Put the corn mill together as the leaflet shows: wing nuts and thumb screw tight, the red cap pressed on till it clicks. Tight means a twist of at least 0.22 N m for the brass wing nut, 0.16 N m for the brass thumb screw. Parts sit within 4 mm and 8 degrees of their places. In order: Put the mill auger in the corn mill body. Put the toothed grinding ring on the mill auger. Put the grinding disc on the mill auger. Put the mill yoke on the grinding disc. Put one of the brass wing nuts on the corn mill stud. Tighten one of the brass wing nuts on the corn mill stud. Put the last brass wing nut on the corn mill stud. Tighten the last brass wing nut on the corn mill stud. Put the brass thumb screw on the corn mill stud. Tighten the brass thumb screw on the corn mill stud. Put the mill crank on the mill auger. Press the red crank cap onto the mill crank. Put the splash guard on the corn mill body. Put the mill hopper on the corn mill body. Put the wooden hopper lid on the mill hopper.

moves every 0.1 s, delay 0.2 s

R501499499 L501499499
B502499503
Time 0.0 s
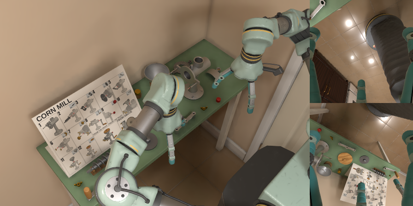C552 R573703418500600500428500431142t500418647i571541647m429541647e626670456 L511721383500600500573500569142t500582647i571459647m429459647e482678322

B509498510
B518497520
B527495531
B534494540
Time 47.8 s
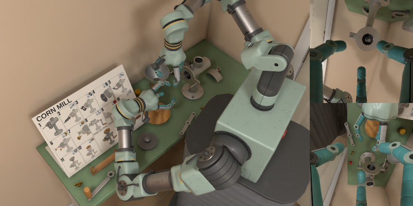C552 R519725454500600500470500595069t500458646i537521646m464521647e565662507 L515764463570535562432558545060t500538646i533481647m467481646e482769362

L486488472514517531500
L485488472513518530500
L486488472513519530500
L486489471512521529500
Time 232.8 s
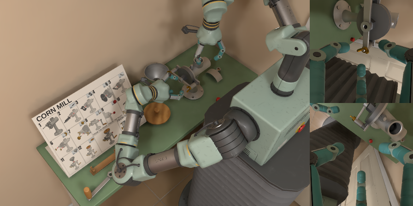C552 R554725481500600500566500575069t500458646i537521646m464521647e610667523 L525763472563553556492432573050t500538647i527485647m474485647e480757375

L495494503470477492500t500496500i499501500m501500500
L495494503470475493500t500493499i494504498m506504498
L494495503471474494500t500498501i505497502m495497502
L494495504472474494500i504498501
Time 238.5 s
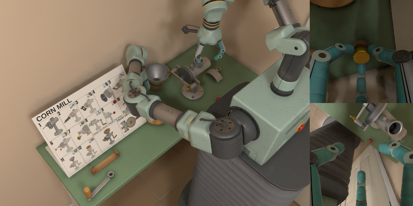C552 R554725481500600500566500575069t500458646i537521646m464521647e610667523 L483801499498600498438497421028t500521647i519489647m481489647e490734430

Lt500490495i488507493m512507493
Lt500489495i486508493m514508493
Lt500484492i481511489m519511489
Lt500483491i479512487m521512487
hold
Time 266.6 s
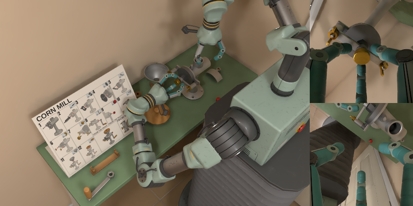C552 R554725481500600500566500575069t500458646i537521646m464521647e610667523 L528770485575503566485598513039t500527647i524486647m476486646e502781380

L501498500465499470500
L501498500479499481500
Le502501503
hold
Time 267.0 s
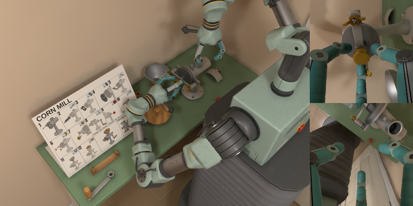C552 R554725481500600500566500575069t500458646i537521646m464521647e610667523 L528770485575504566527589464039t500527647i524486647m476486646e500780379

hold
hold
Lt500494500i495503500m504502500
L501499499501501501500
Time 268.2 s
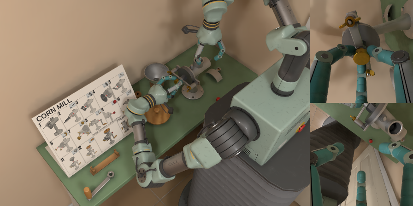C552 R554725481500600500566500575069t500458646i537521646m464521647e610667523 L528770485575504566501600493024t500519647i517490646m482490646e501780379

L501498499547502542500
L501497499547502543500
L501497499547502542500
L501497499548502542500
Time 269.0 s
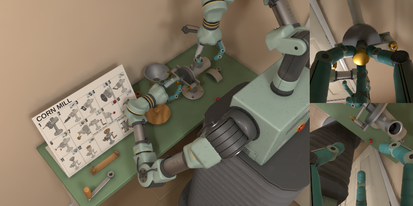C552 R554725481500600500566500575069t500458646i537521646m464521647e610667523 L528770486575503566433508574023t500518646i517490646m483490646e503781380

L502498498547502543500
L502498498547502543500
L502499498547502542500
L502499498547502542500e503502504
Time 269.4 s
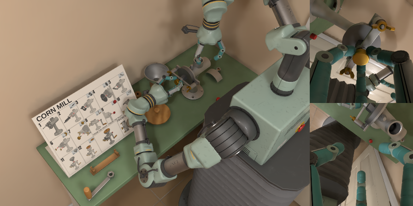C552 R554725481500600500566500575069t500458646i537521646m464521647e610667523 L528770486574503567450436558023t500518646i517490646m483489646e503782380

L502499498547502542500t500473484i467521473
L502499498547502543500
L502499498547502543500i470525473m536516474
L502500497545502541500i473527474m538512474
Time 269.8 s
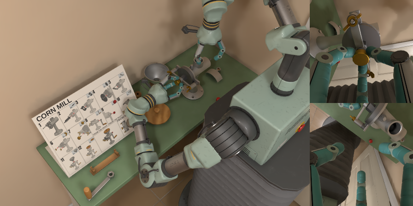C552 R554725481500600500566500575069t500458646i537521646m464521647e610667523 L528770486574503567495401509023t500518646i513486646m479494646e504782380

L503500497536502533500i475529475m539510474
L500499499492500493500i477533475m540506474
Lt499473484i479537474m539503476
Lt499473484i479538473m538501477
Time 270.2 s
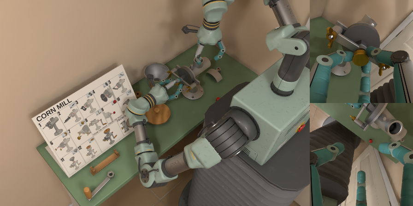C552 R554725481500600500566500575069t500458646i537521646m464521647e610667523 L529770486575502566529409471023t500517645i509481645m481500644e504782380

L499498501495499496500
hold
L498498502502499502500t499473484i474537472m537504477
L498498502506500505500
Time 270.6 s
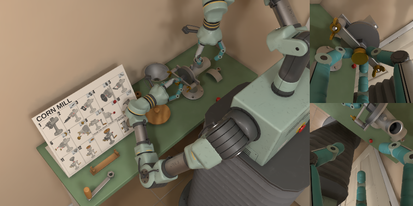C552 R554725481500600500566500575069t500458646i537521646m464521647e610667523 L529770485575502567514402488022t500517646i515484646m483496645e504782380

L498498502510500509500t499473484i475538471m537502477
L498498502512500511500
L498498502512500511500t499473484i476540471m538500477
L498498502509500508500t499473484i477541470m538499477
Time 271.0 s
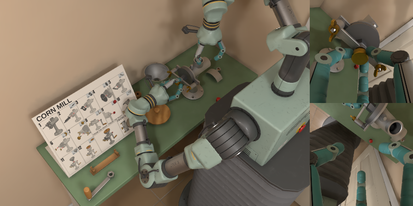C552 R554725481500600500566500575069t500458646i537521646m464521647e610667523 L529770485575502567521404480022t500517646i513483646m482496645e504782380

Lt498473483i478542470m538498477
Lt498473483i479543470m538496477
L498498502502499502500t498473483m539496477
Lt498473484m539495477
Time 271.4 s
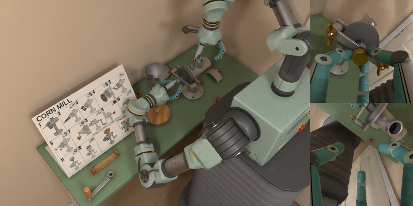C552 R554725481500600500566500575069t500458646i537521646m464521647e610667523 L529770485575502566526407473022t500517645i512482645m482496645e504782380

Lt498473484m540495477
L501499500500500500500t498473484
Lt498473484m540495476
Lt498474484
Lt498474484
L501499499500500500500t498473484
Lt498473484
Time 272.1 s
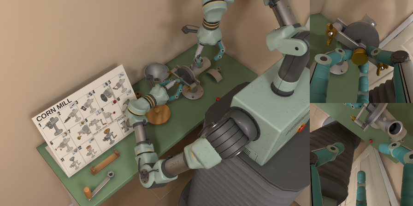C552 R554725481500600500566500575069t500458646i537521646m464521647e610667523 L529770485575502566525407474022t500517645i512482645m482496645e504782380

Lt498474484
Lt498474484
Lt498476486i477540472m537499478
Lt499489495i485521489m519502492
L501498500t500501500i500500501m499500500
Lt500501500i501499500m499499500
Lt500502500i503499500m499497500
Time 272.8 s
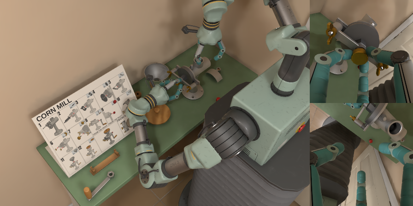C552 R554725481500600500566500575069t500458646i537521646m464521647e610667523 L529770485575502567524406475023t500518646i513482646m482497645e504782380

Lt500503500i504499500m498496500
Lt500508500i508500500m495493500
Li510503501m495492501
Lt500505500i507505500
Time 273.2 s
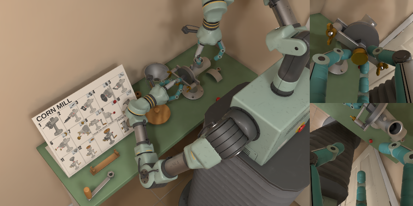C552 R554725481500600500566500575069t500458646i537521646m464521647e610667523 L529770485575502566525407474031t500522646i516479646m479494645e504782380

L501499499m499496501
Lt500501501
L494499494502499502500i501501500
L484498488503499503500
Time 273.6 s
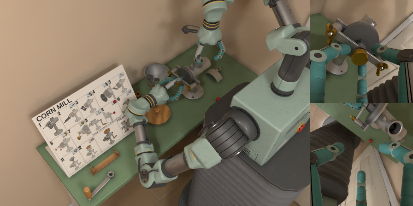C552 R554725481500600500566500575069t500458646i537521646m464521647e610667523 L529770485575502566525407474041t500528646i524484646m475487646e504782380

L478498484
L479498483
L486498488t500501500
L494499493
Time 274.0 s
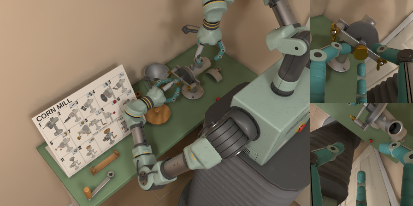C552 R554725481500600500566500575069t500458646i537521646m464521647e610667523 L523769482574502567527408472041t500528647i525485646m475486646e501780376

hold
hold
hold
L496498493495500500500
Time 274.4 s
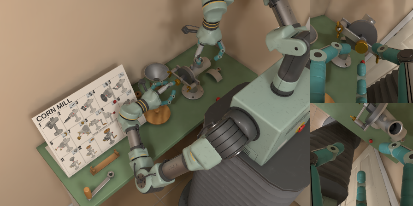C552 R554725481500600500566500575069t500458646i537521646m464521647e610667523 L521769479574502567527408472042t500529647i525485646m475486646e500780374

L491498486490500499500
L484497476483499499500
L480497469479498498500
L473496459472496497500
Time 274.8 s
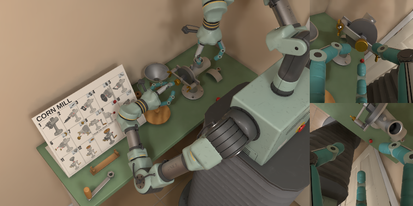C552 R554725481500600500566500575069t500458646i537521646m464521647e610667523 L519769477574506567527406479042t500529647i525485646m475486646e497777370

L468496452467495497500
L465496448464493497500e472457460
L465496447464491497500
L465496448465488497500
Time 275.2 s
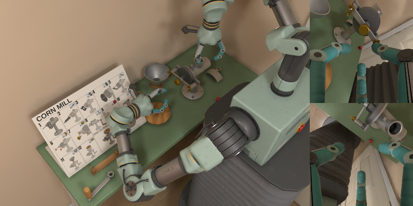C552 R554725481500600500566500575069t500458646i537521646m464521647e610667523 L508769462571527565524404514042t500529647i525485646m475486646e487764356

L465495448465486498500
L465496448466485499500
L466496448466483499500
L465496448467481500500
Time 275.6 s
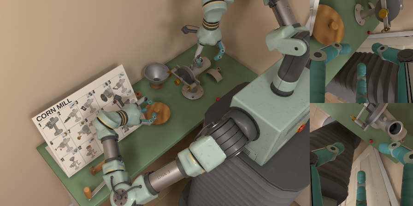C552 R554725481500600500566500575069t500458646i537521646m464521647e610667523 L495769443563552558515419557042t500529647i525485646m475486646e480747342

L466496448468480501500
L465497448469478502500
L466497448470477504500
L466497448472475505500
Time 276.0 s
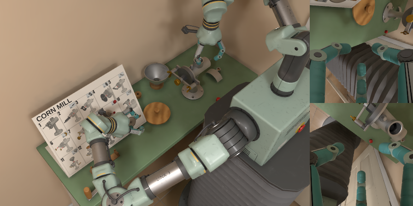C552 R554725481500600500566500575069t500458646i537521646m464521647e610667523 L481769424551573546498448585042t500529647i525485646m475486646e479730332

L466497448473475506500
L466497448475473507500
L466497448476473508500
L466497448477472510500
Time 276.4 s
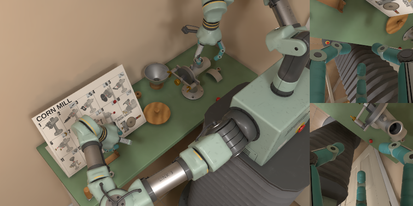C552 R554725481500600500566500575069t500458646i537521646m464521647e610667523 L468769405534589531472479593042t500529647i525485646m475486646e481717324

L467498449478471511500
L467501451480470513500
L469505453482471513500
L471513458487479510500
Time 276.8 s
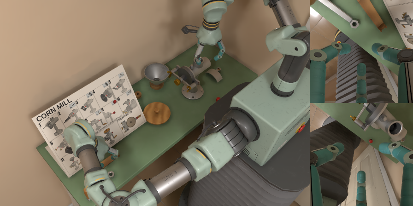C552 R554725481500600500566500575069t500458646i537521646m464521647e611667523 L454769387514598513441498581042t500529647i525485646m475486646e484707319

L473518465492487507500
L479522474
L485520482499498502500
L493513490
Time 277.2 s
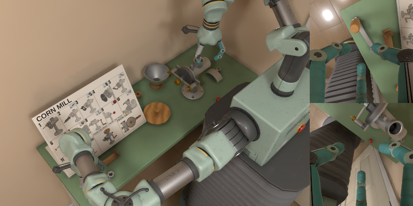C552 R554725481500600500566500575069t500458646i537521646m464521647e611667523 L443774372501600501423501564042t500529647i525485646m475486646e485704317

hold
hold
hold
hold
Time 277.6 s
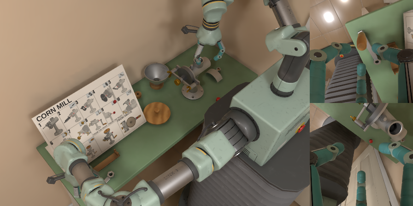C552 R554725481500600500566500575069t500458646i537521646m464521647e611667523 L439779369501600500423500563042t500529647i525485646m475486646e485704317

L502509500
L503520501
L503529501
L503528501500500501500
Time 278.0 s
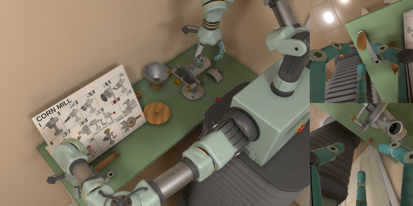C552 R554725481500600500566500575069t500458646i537521646m464521647e611667523 L439780369500600500423500564042t500529647i525485646m475486646e485706317

L502526500
L502523500
L502521499
L502519500
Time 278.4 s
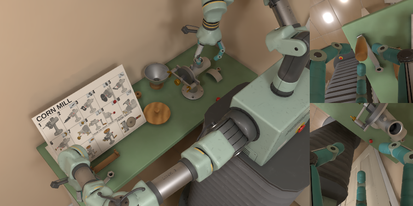C552 R554725481500600500566500575069t500458646i537521646m464521647e611667523 L440791369500600500423500564042t500529647i525485646m475486646e484710318

L502512500
hold
hold
hold
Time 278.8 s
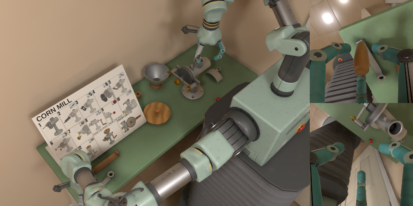C552 R554725481500600500566500575069t500458646i537521646m464521647e611667523 L440797369500600500423500563042t500529647i525485646m475486646e483713319

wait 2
Lt500495499i498502500m504502500
Li497502500
Lt500495500i497502500m504502500
Lt500496500i497502500m504502500
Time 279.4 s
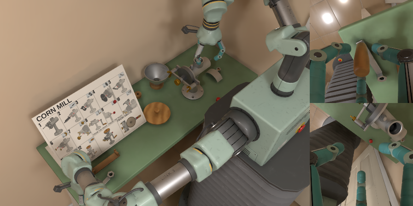C552 R554725481500600500566500575069t500458646i537521646m464521647e611667523 L440797369500600500423500564038t500527646i524486646m477487647e483713319

Lt500496500i497502500m504502500
Lt500496500i497502500m504502500
Lt500496500i497502500m504502500
Lt500496500i497502500m504503500
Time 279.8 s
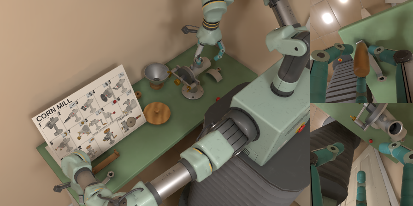C552 R554725481500600500566500575069t500458646i537521646m464521647e611667523 L440797369500600500423500564028t500521646i520488646m481489647e483713319

Lt500501500i497502500m504503500
Li497502500m501500500
Lt500501500i499501501
Lt500491497i492504496m510506495
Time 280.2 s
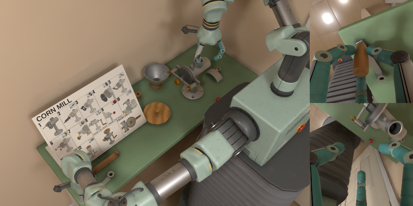C552 R554725481500600500566500575069t500458646i537521646m464521647e611667523 L440797369500600500423500564023t500520647i517490646m484491647e483713319

Lt500485494i485508491m517510490
Lt500487495i486508492m516509491
Lt500487494i484509491m518510490
hold
hold
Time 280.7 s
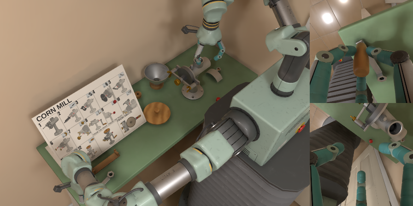C552 R554725481500600500566500575069t500458646i537521646m464521647e611667523 L440797369500600500423500564019t500518646i516491646m486492646e483713319

Lm517510490
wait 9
L510497509500502500500
L519497518500503500500
L527497526500505500500
L529497528500505500500
L530497528500505500500
L530497528500504500500
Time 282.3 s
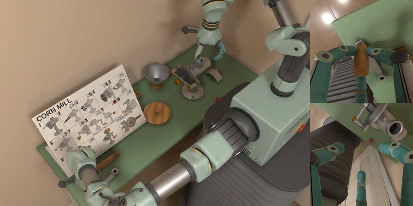C552 R554725481500600500566500575069t500458646i537521646m464521647e611667523 L446797375500600500425500567019t500518646i516491646m486492646e483714320

L530498528500505500500
L529498529500506500500m518509490
L530498529500507500500
L529498529500508500500
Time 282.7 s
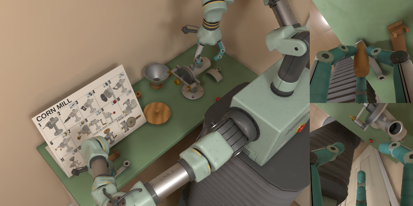C552 R554725481500600500566500575069t500458646i537521646m464521647e611667523 L456797385500600500430500571019t500518646i516491646m486492646e482720323

L530498529500509500500
L529498528500510500500
L526498525500509500500
L521498520500507500500
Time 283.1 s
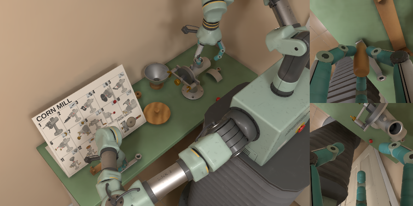C552 R554725481500600500566500575069t500458646i537521646m464521647e611667523 L466797396500600500437500578019t500518646i516491646m486492646e480727328

L513498512500504500500
L507498505
hold
hold
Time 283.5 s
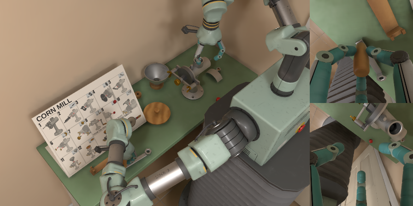C552 R554725481500600500566500575069t500458646i537521646m464521647e610667523 L473797402500600500443500582019t500518646i516491646m486492646e479731333

L504498508500507500500i485508492
L506498517500514500500
L510499527500523500500
L511499533500528500500
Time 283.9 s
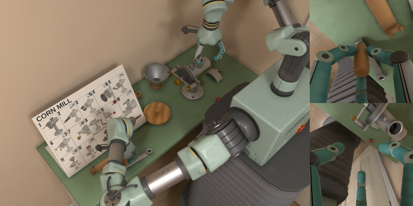C552 R554725481500600500566500575069t500458646i537521646m464521647e610667523 L474797405500600500449500586019t500518646i516491646m486492646e478733335

L511499535500531500500
L509498534500532500500
L507498531500532500500
L505498529501532500500
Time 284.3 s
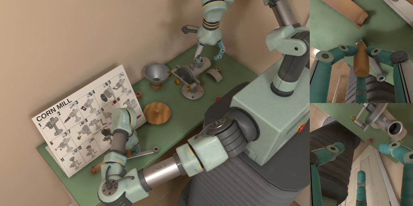C552 R554725481500600500566500575069t500458646i537521646m464521647e610667523 L477797417500600500483500599019t500518646i516491646m486492646e475737347

L504498527501531500500
L504498526501531500500
L505498524500532501500
L506498522500532501500
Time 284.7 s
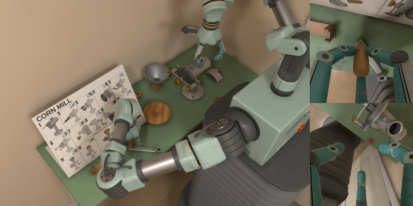C552 R554725481500600500566500575069t500458646i537521646m464521647e610667523 L478797427500600500522500598019t500518646i516491646m486492646e472738357

L508498520500532500500
L510498518500532500500
L512498517500532500500
L514498515501531500500
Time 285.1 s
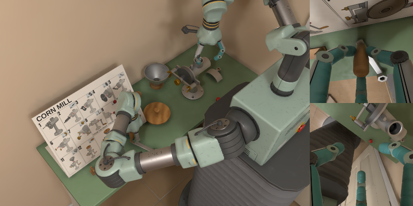C552 R554725481500600500566500575069t500458646i537521646m464521647e610667523 L480797434500600500558500581019t500518646i516491646m486492646e471737365

L517498514501531500500t500487493m518508489
L519498512500532500500e499500518
L522497510500532500500
L524497508500532500500
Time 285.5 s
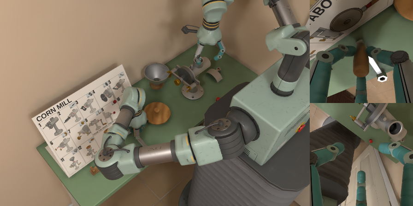C552 R554725481500600500566500575069t500458646i537521646m464521647e610667523 L486797440500600500585500553019t500517646i516490646m486491646e470736371

L526498507500531500500
L527498506500531500500
L529498505500532500500
L531498504500532500500
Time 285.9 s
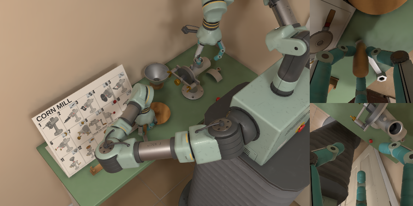C552 R554725481500600500566500575069t500458646i537521646m464521647e610667523 L494797442500600500599500517019t500517645i516490646m486491646e470735377

L532498503500532500500
L533498503500531500500
L534498505500531500500
L536498507500531500500e505502529
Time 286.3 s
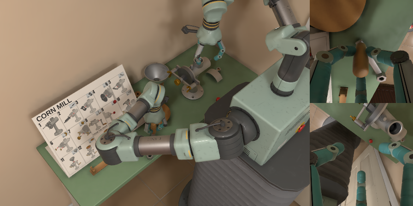C552 R554725481500600500566500575069t500458646i537521646m464521647e610667523 L505797444500600500597500477019t500517645i516490646m486491646e470734384

L536498509500531500500
L535498510500529500500
L535498513500526500500
L534498515500521499500
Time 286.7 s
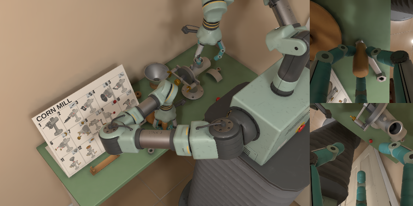C552 R554725481500600500566500575069t500458646i537521646m464521647e610667523 L517797447499600500582501442019t500517645i516490646m486491646e472734394

L531498516500517499500
L525498514500513500500
L516498509500508500500
hold
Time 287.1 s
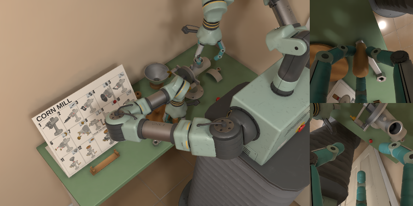C552 R554725481500600500566500575069t500458646i537521646m464521647e610667523 L528797452500600500566500425019t500517645i516490646m487491646e475734407

hold
Lt501488494i484508492m518509490
hold
hold
